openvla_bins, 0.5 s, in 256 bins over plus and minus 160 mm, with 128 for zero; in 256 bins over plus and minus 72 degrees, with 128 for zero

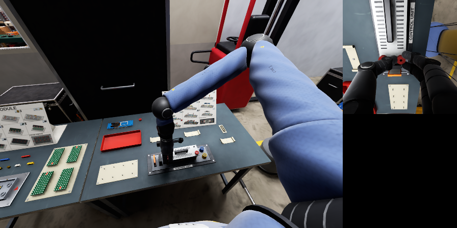R -23 246 729, 1 72 69, 11 68 -72, 10, tips 0 -17 177, 15 14 177, -15 16 177. Base. Head -12 43. Camera 779, 0 -73 -69

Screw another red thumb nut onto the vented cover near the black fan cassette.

130 129 128 128 195 191 0 128 128 128 128 128 128 128 128 128 128 128 128 128 128
